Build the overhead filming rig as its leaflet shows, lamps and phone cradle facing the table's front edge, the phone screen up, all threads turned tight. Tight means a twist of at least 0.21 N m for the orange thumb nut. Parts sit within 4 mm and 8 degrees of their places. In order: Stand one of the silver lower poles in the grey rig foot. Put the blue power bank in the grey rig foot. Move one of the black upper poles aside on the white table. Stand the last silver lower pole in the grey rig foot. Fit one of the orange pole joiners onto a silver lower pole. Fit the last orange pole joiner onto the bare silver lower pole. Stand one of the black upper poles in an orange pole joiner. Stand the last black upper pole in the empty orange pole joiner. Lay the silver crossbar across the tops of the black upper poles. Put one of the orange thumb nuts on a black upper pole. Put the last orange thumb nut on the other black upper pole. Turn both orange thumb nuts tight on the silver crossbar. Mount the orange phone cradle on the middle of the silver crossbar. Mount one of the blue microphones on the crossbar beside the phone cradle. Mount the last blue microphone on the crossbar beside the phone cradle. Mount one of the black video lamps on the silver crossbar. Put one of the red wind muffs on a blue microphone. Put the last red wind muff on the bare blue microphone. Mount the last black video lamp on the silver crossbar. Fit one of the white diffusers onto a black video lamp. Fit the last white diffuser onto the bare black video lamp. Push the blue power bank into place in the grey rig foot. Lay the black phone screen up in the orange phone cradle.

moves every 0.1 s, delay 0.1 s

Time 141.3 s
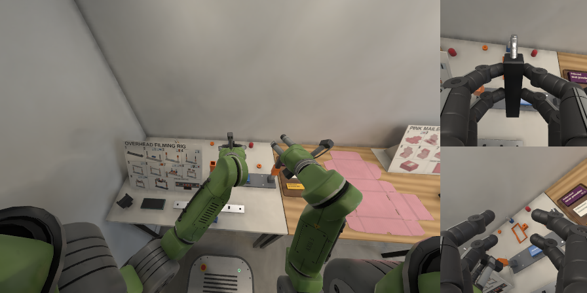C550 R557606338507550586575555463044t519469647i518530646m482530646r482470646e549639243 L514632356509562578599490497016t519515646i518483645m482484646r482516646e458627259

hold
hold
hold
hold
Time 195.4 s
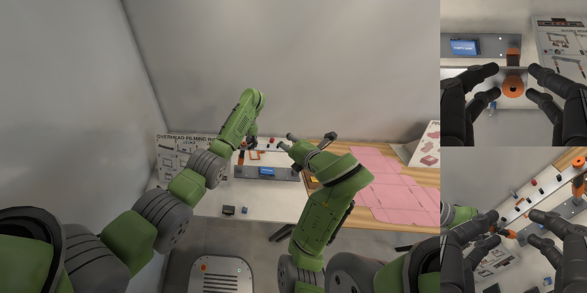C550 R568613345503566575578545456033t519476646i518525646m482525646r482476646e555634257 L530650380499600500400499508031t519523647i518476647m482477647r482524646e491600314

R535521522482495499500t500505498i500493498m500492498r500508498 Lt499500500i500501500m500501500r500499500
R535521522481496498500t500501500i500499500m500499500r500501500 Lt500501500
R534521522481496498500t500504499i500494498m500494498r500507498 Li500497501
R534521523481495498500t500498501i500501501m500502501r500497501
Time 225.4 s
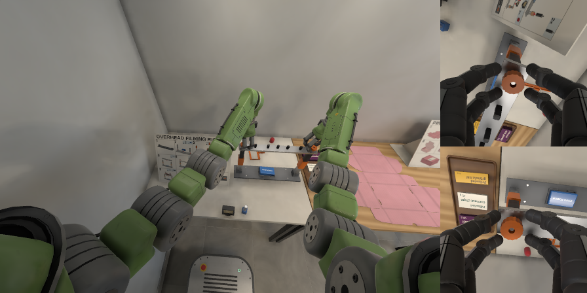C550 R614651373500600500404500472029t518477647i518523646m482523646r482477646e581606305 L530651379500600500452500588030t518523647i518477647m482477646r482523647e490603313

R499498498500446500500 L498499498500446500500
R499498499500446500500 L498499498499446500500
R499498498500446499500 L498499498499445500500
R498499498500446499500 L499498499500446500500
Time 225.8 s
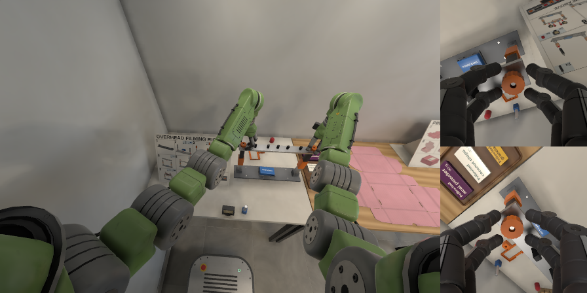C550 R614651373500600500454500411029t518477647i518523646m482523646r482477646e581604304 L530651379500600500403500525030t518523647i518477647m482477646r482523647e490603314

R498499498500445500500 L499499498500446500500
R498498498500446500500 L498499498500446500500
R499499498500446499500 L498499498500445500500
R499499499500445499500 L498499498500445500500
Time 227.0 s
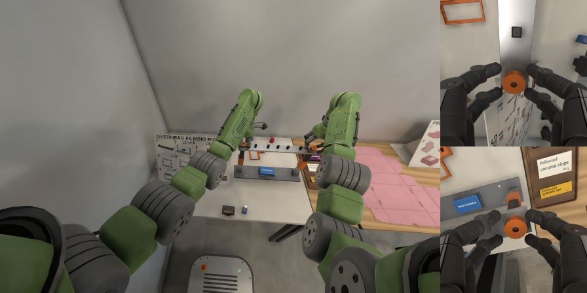C550 R614651373500600500596500471029t518477647i518523646m482523646r482477646e580596304 L530651379500600500493500400030t518523647i518477647m482477646r482523647e490605314

Lt500495500r500495500
Rt500505500m500496500r500504500 Lt500495500i500505500m500504500r500495500
Rt500505500i500495500m500496500r500504500 Lt500495500i500505500m500504500r500495500
Rt500505500m500496500r500504500 Lt500495500i500505500m500504500r500495500
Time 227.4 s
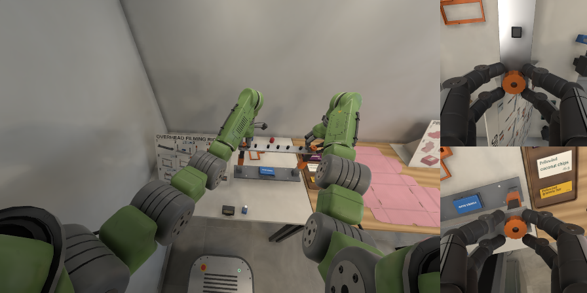C550 R614651373500600500596500471019t518483646i518518646m482519646r482481646e580596304 L530651379500600500492500400019t518517647i518482647m482481646r482518647e490605314

Rt500505500i500495500m500496500r500504500 Lt500495500i500505500m500504500r500495500
Rt500505500i500495500m500496500r500504500 Lt500495500i500505500m500504500r500495500
Rt500505500i500495500m500496500r500504500 Lt500495500i500505500m500504500r500495500
Rt500505500i500495500m500496500r500504500 Lt500495500i500505500m500504500r500494500
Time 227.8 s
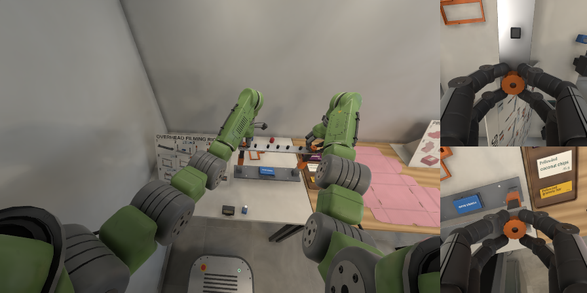C550 R614651373500600500596500471007t518489647i518513647m482514646r482486646e580596304 L530651379500600500492500400006t518510647i518488647m482486646r482512647e490605314

Rt500499500i500499500m500501500r500504500 Lt500495500i500505500m500505500r500499500
Rt500499500i500501500m500501500r500504500 Lt500495500i500506500m500505500
Rr500504500 Li500506499m500506500r500501499
Rr500504500 Li500506499m500506499
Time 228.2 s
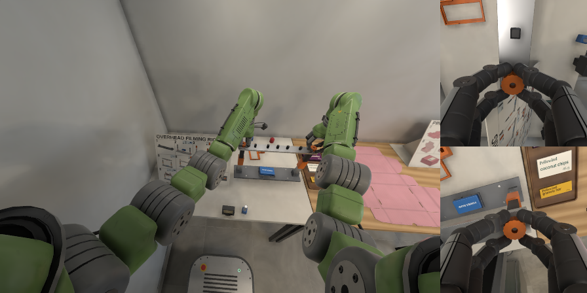C550 R614651373500600500596500471007t518489647i518512647m482514647r482490646e580596304 L530651379500600500492500400000t518506647i518491648m482489647r482512648e490604314

Rr500505500 Lm500507499
Rt500502499i500498499m500499499r500501499 Lt500494497i500508497m500507497r500492497
Rt500506498i500492497m500493498r500506497 Lt500489495i500514493m500513494r500485494
Rt500507497i500489496m500490497r500508496 Lt500486493i500519490m500517491r500480492
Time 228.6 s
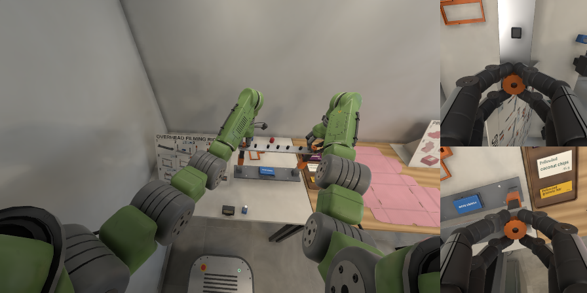C550 R614651373500600500596500471006t518490646i518512647m482514646r482493646e580596304 L530651379500600500492500400000t519506647i518493647m482492647r482510646e490604314

R499499498501502500500t500507497i500488495m500489496r500510495 L498499498500501500500
R498498498501518500500t500507497i500489495m500490496r500510495 L498498498501518500500
R498498498500540500500i500490496 L498498498501539500500
R498498498500551500500t500507497i500489495m500491496r500511495 L499498498500551500500
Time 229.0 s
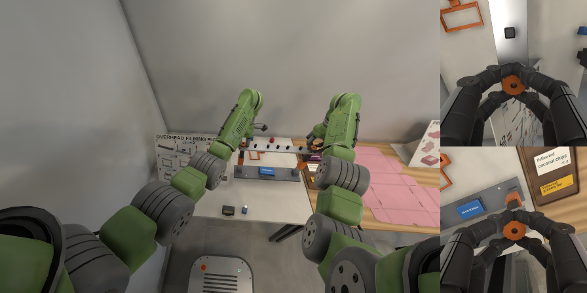C550 R614651373500600500583500445000t519494645i518508645m482509645r482495645e580597303 L530652379500600500465500406000t520503646i518495646m482494646r482507645e490605314

R499498498500554499500t500507497i500488495m500489496r500512495 L499498498500555500500
R499498498500555499500t500508497i500487494m500487495r500514494 L498498498501555500500
R499498498501555500500i500487494 L498498498501554500500
R498498498501554500500i500487494 L498498498500554500500
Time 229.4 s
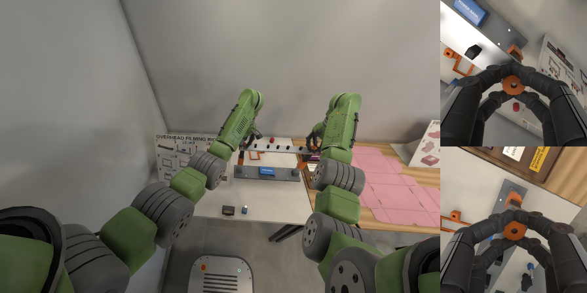C551 R614651373500600500517500401000t519495645i518506645m482508645r482496645e580601304 L530652379500600500408500461000t520503646i518495646m482494646r482507645e490604313

R498498498500554500500t499508496i500486494m500488494r500514493 L498498498500555500500
R498498498500555500500 L498498498500555500500
R499498498500555500500 L498498498500555500500
R499498499501554500500 L498498498501555500500
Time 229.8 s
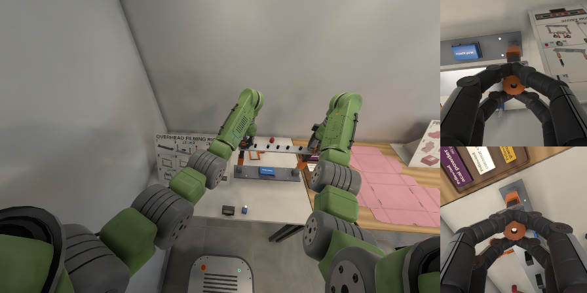C551 R614651373500600500449500414000t519496645i518506645m482507645r482496645e580604304 L530652379500600500405500531000t520503646i518495646m482494646r482507645e490603314

R498498498501554500500 L498498498501554500500
R498498498500555500500 L498498497500554500500
R498498498500555500500e501499504 L498498497500555500500e501498502
R498498498500554500500 L498499498501555500500
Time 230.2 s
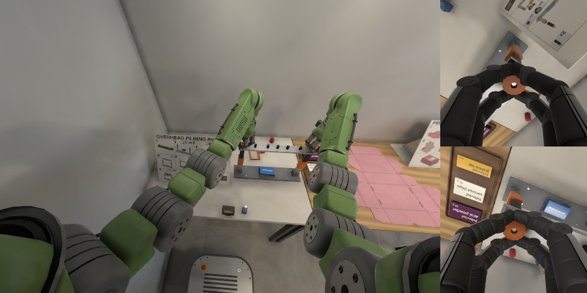C550 R614651373500600500401500489000t519495645i518506645m482507645r482496645e581607305 L530651379500600500467500594000t520503646i518495646m482494646r482507645e490602313

R498498498500554500500 L498499499501554500500
R498498498501555500500 L498499498500554500500
R499498498501555500500 L498498498500555500500
R499498498500554500500 L498498498500555500500
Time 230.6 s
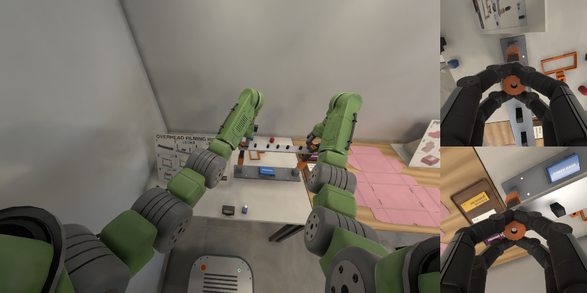C550 R614651373501600500423500564000t519495645i518506645m482507645r482496645e581609305 L530651379500600500546500589000t520503646i518495646m482494646r482507645e490600313

R499498498500554500500 L498498498500555500500
R498498498501554500500 L498498498500554500500
R498498498501555500500 L498499498501554499500
R498498498501555500500 L499499498501555499500
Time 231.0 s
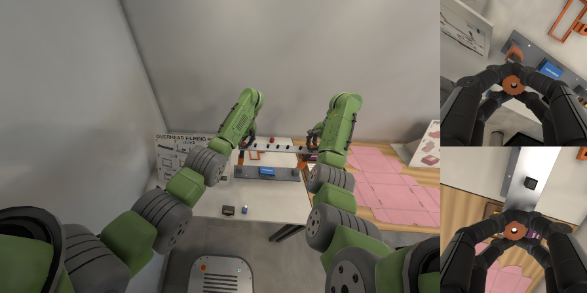C551 R614651373500600500494500600000t519496645i518506645m482507645r482496645e581610306 L530651379500600500596500528000t520503646i518495646m482494646r482507645e490598313

R498498498500554500500 L498498498501555500500
R498498498500554500500 L498498498500554500500
R499498498501555500500 L498498498500554500500
R499498498501555500500 L498498498500554500500
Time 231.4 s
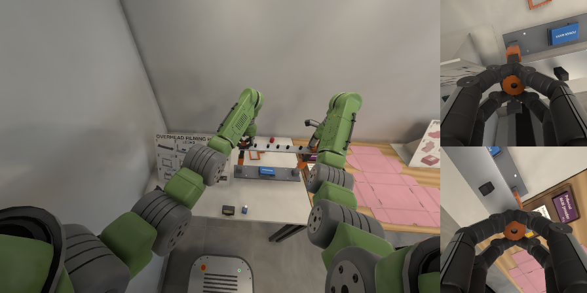C551 R614651373500600500569500573000t519496645i518506645m482507645r482496645e581611306 L530651379500600500586500449000t520503646i518495646m482495646r482507646e490594312

R498498497501553500500 L499499498501553500500
R498498497500536500500 L498498498501537500500
R498498498500515500500 L498498497500515500500
Rt499505498i500491496m500492497r500510496
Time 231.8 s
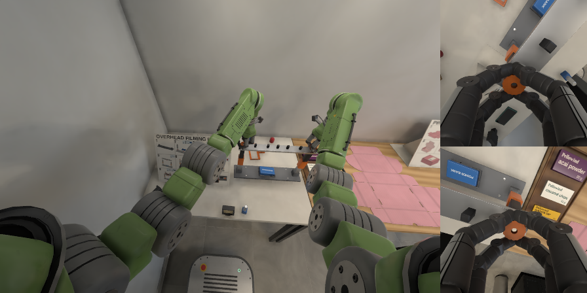C550 R614651373500600500596500528000t519496645i518506645m482507645r482496645e581612306 L530651379500600500549500413000t520503646i518495646m482495646r482507646e489592312

Rr500509496
Lr500486493
Rt499501499i500495497m500496498r500505497 Lt499495496i500511494m500509495r500491495
Rt499492500i500506500m500505500r500493500 Lt499507499i500497498m500496499r500503499
Rt499484501i500515501m500513501r500484501 Lt499516500i500485500m500485501r500513501
Rt500483501i500516501m500514501r500482501 Lt499518501i500482501m500483501r500515501
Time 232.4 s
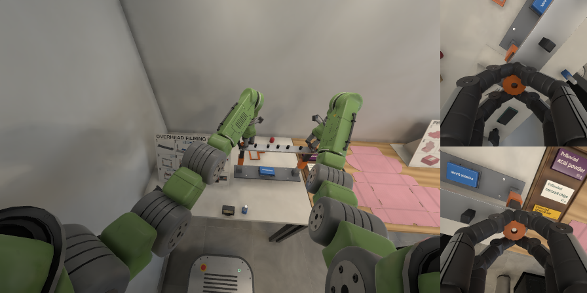C550 R614651373500600500596500528000t519492645i518508645m482509645r482494645e581612306 L530651379500600500549500413000t520506645i518493645m482493645r482509645e490592312

Rt500487501i500516501m500515501r500482501 Lt499518501i500482501m500483501r500516501
Rt500495500i500512500m500511501r500492500 Lt499513501i500491501m500492501r500512501
Ri500504500m500504500r500498500 Lt499504500i500498500m500498500r500504500
Rt500501500i500499500m500499500 Lt500498500r500499500
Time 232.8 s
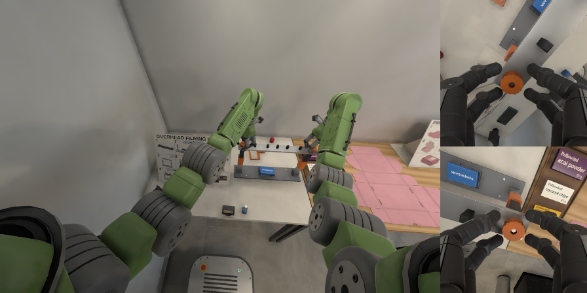C550 R614651373500600500596500528033t518476646i518525646m482525646r482476646e582612307 L530651379500600500549500413035t518527647i518476647m482476646r482525646e490592312

Rm500497500 Lt500496500m500501500r500497500
hold
hold
R498498497500499500500i500499500 L498499498500499500500t500499500
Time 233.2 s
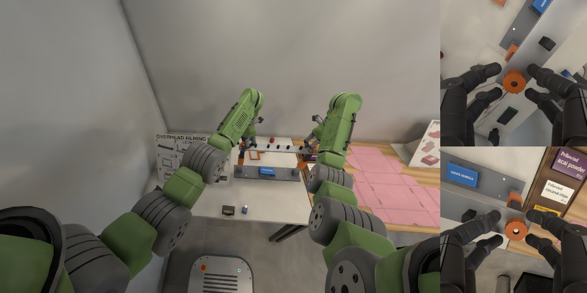C550 R614651373500600500596500528030t518477646i518523646m482523646r482477646e581612306 L530651379500600500549500413030t518523647i518477647m482477646r482523646e490592312

R499498498500482500500 L498499498500483500500
R499498498500460500500 L498499499500461500500
R498498498500448500500 L499499499500449499500
R498499498500446500500 L499499498500447499500
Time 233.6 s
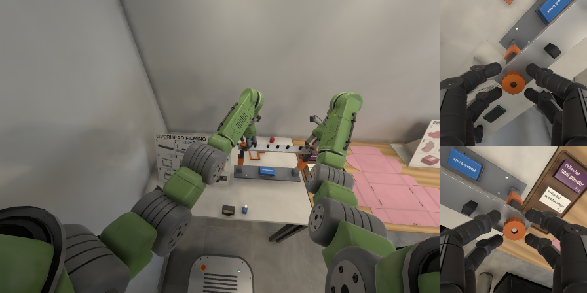C550 R614651373500600500578500562029t518477646i518523646m482523646r482477646e582611306 L530651379500600500578500437029t518522646i518477647m482477647r482523646e490594313

R499498498500446499500 L498500497500447500500
R499498498500445499500 L498499498500447500500
R498499498499445500500 L498498498500447500500
R498498498499446500500 L498499498500446500500
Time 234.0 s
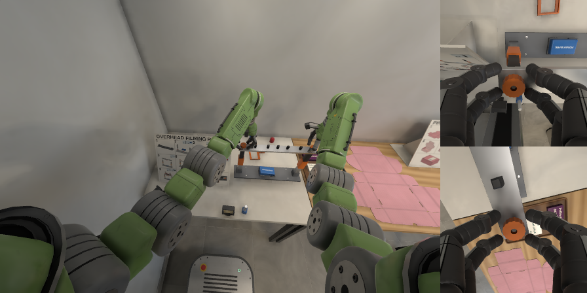C550 R614651373501600501518499598029t518477646i518523646m482523646r482477646e581611306 L530651379500600500600500501029t518522646i518477647m482477647r482523646e490597313

R499498498500446500500 L499499499500447500500
R499498498500446500500 L499499499500447500500
R498499498500446500500 L498499498500447500500
R498499498500445499500 L498499498500447500500
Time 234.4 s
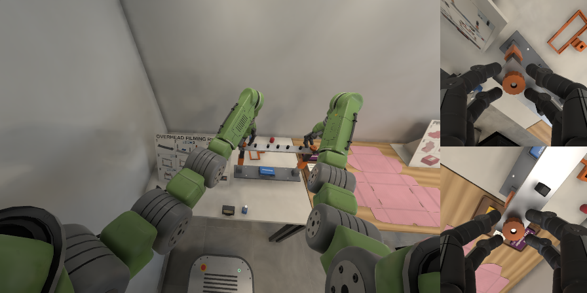C550 R614651373500600500433500575029t518477646i518523646m482523646r482477646e581609305 L530651379500600500561500579029t518522646i518477647m482477647r482523646e490600313

R498498498500445499500 L498499498500446500500
R498498498499445500500 L498499498500446500500
R499498498499446500500 L499499498499447499500
R499499498500446500500 L499499499500448499500
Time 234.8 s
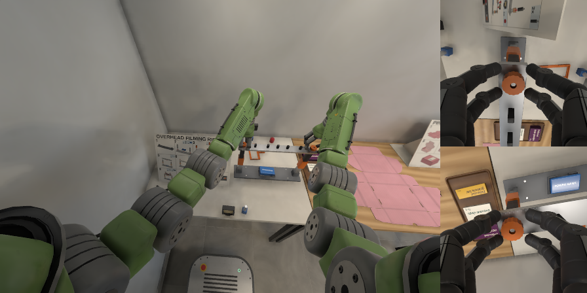C550 R614651373500600500401500512029t518477646i518523646m482523646r482477646e581607305 L530651379500600500495500600029t518522646i518477647m482477647r482523646e490602313

R499499498500446500500 L498499498500464500500
R499498499500446499500
R498498499500445500500 L498499498500498500500
R498499498500445500500 L498499498500500500500
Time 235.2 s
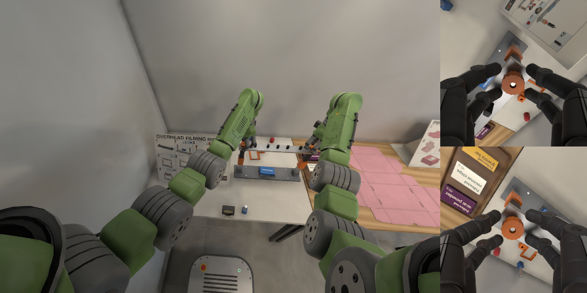C550 R614651373500600500422500437029t518477646i518523646m482523646r482477646e581604305 L530651379500600500447500585029t518522646i518477647m482477647r482523646e490603313

R499499498500446500500
R499499498500446499500
R499498498500446499500
R498499498500445500500e500494500
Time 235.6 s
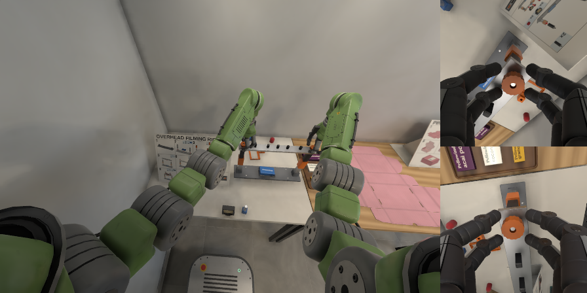C550 R614651373501600500503500400029t518477646i518523646m482523646r482477646e580600304 L530651379500600500447500585029t518522646i518477647m482477647r482523646e490602313

R498499498500445500500
R499499498500446500500
R499498499500446500500
R499498499500447500500
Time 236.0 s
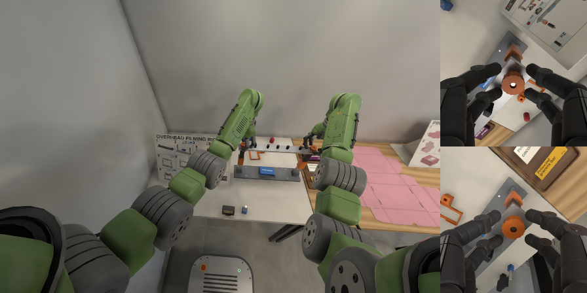C550 R614651373500600500575500434029t518477646i518523646m482523646r482477646e580598303 L530652379500600500447500585029t518522646i518477647m482477647r482523646e490603313

R498498498500464499500
R498498498500486500500
R498499498500497500500
R499499499t500501500i500499500m500499500 Lt500499500i500501500m500501500r500499500
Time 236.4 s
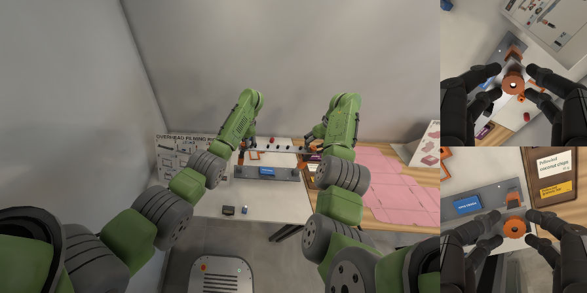C550 R614651373500600500596500471029t518477646i518523646m482523646r482477646e580596303 L530652379500600500447500585029t518522646i518477647m482477647r482523646e490603313

Rt500504500i500496500m500496500r500504500 Lt500495500i500505500m500505500r500495500
Rt500504500
Rt500504500i500496500m500496500 Lt500495500i500505500m500505500r500495500
Rt500504500i500496500m500496500r500504500 Lt500495500i500505500m500505500r500495500
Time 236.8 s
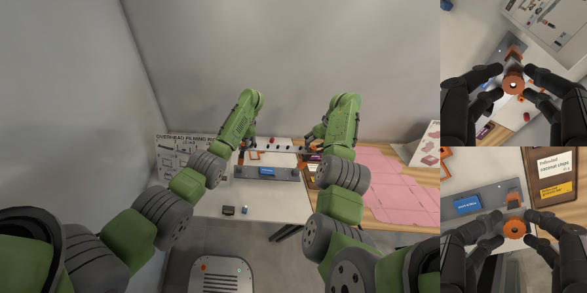C550 R614651373500600500596500471024t518480646i518520646m482520646r482480646e580596303 L530652379500600500447500585022t518519646i518480647m482480647r482520646e490603313

Rt500504500i500496500m500496500r500504500 Lt500495500i500505500m500505500r500495500
Rt500504500i500496500m500496500 Lt500495500i500505500m500505500r500495500
Rt500504500i500496500m500496500r500504500 Lt500495500i500505500m500505500r500495500
Rt500504500i500496500m500496500r500504500 Lt500495500i500505500m500505500r500495500
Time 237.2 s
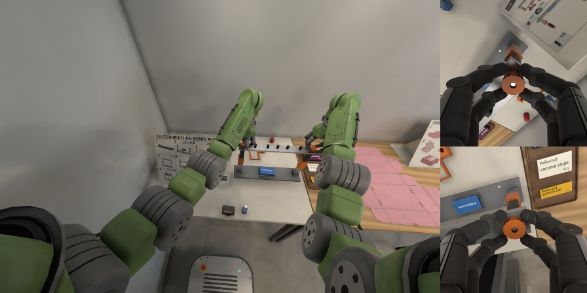C550 R614651373500600500596500471014t518486646i518515646m482515646r482484646e580596303 L530652379500600500447500585010t518512646i518486647m482486647r482514647e490603313

Rt500504500i500496500m500496500 Lt500495500i500505500m500505500r500495500
Rt500504500i500496500m500496500r500504500 Lt500495500i500505500m500506500r500495500
Rt500499500i500496500m500495500r500504500 Lt500495500i500505500m500506500r500494500
Rt500499500i500501500m500501500r500504500 Li500506499m500507499r500494499
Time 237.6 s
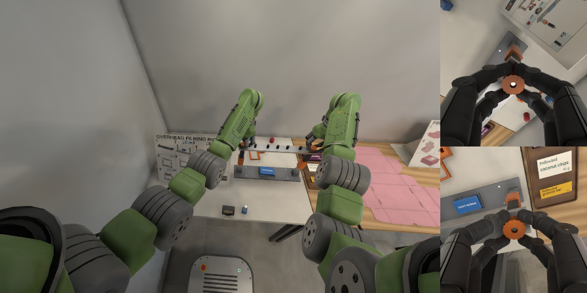C550 R614651373500600500596500471007t518489647i518512647m482512647r482488646e580596303 L530651379500600500447500585001t518508647i518491647m482489648r482510647e490603314

Ri500501500m500501500r500504501 Lt500495498i500507497m500509497r500492497
Rr500504501 Lt500489495i500514494m500515493r500485493
Rr500505500 Lt500486493i500519491m500521490r500480490
Rt500504498i500495498m500494498r500504497
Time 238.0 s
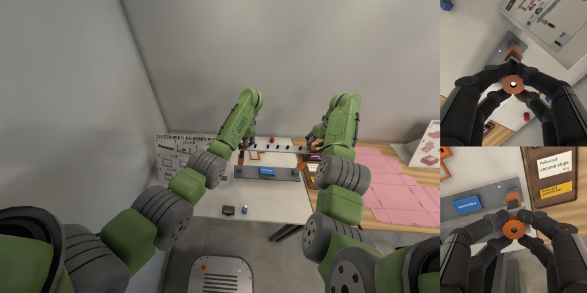C550 R614651373500600500596500471009t518487647i518513647m482513647r482492647e580596303 L530652379500600500447500585000t519505647i518493647m482492647r482507647e490603314

Rt500507497i500490496m500489496r500509495 Lm500518491
R499499498500502500500t500506498i500491497m500491497r500506496 L499499498500501500500
R499498498500518500500t500506498i500491497m500493497r500507497 L499499498500518500500
R498498498500539500500t500506498i500491496m500492496r500508496 L498499498500539500500
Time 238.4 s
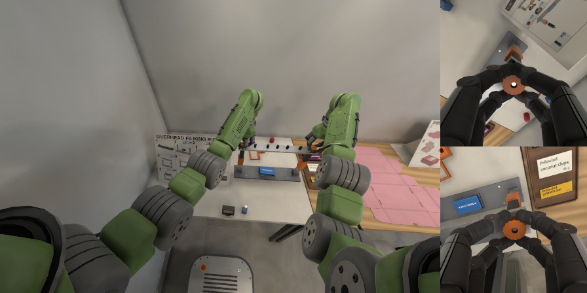C550 R614651373500600500595500470004t519490646i518510646m482508646r482494646e580596303 L530652379500600500447500585000t519503646i518495646m482494646r482507647e490602313

R498498498501550500500t500507497i500489495m500490495r500510495 L498499498501550500500
R498498498501553500500t500507497i500488495m500488495r500512494 L498499498501553500500
R498498498500554500500t500508497i500487495m500487495r500513494 L498499498500554500500
R498498499500554500500t500508496i500487494m500487494r500514493 L498499498500554500500
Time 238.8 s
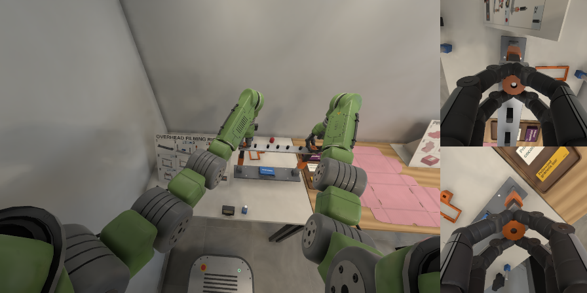C550 R614651373500600501556500417000t519493645i518507645m482507645r482495645e580600303 L530652379500600500511500599000t519503646i518495646m482494646r482507646e490601313

R499498499500553500500m500487494 L498499499500554500500
R499498498500554500500t499508496i500487494m500488494r500514493 L498499498500554500500
R499498498500554500500 L498499498501553500500
R498498498500553500500 L498499498501554500500
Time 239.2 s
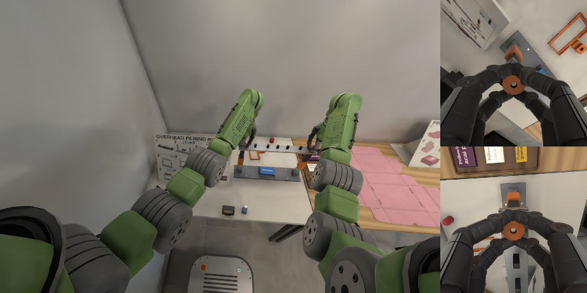C550 R614651373500600500479500402000t519494645i518506645m482505645r482496645e580603304 L530652379500600500580500560000t519503646i518495646m482494646r482507646e490599313

R498498498500553500500 L498499498500554500500
R498498498501554500500 L498499498500554500500
R499498499500554499500 L498499498500553500500
R498498498500554500500 L498499498500553500500
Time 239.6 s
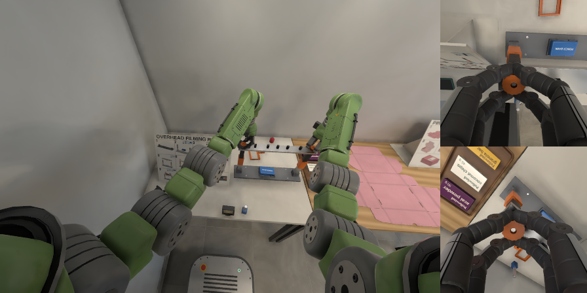C550 R614651373500600501410500456000t519494645i518505645m482506645r482496645e581607305 L530652379500600500597500475000t519503646i518495646m482494646r482507646e490595313

R498498498500553500500 L498499498500554499500
R498499498500552500500 L498499498500553499500
R498498498500535500500t499506497i500490495m500490495r500512494 L498499498501536500500
R498498498500515500500t499505498i500493497m500492497r500508496
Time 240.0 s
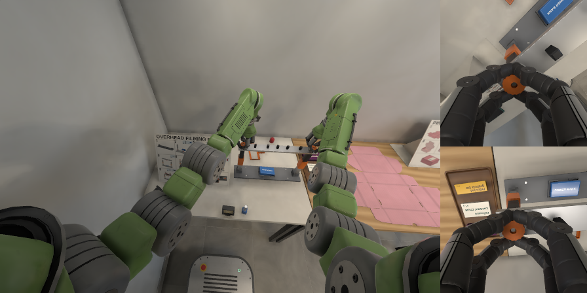C550 R614651373500600500404500529000t519493645i518505645m482506645r482496645e581608305 L530652379500600500553500415000t520503646i518494646m482495646r482507647e489592312

Rr500509496 L498499498500503500500
Rt500507497i500491495m500490495r500511495
Rt500509496i500489494m500488494r500512494
R498499498501501500500i500488494m500487494r500513494
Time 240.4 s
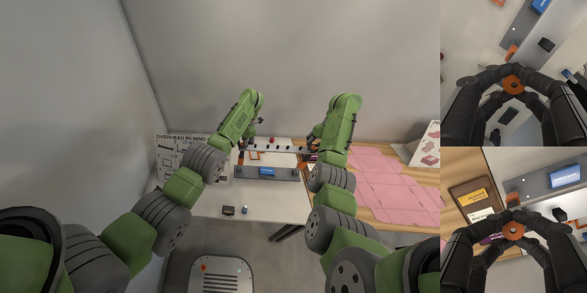C550 R614651373500600500407500535000t519493645i518505645m482506645r482497645e581608305 L530652379500600500548500412000t520502646i518494646m482496646r482507647e489592312

R498498498501517500500 Lt499495497i500512494m500510494r500488494
R499498498500538500500 Lt499507500i500499498m500497499r500500498
R499498498500550500500t499509496m500487494 Lt499516501i500488500m500486500r500511500
R498498498500551500500 Lt499517501i500485500m500484501r500513500
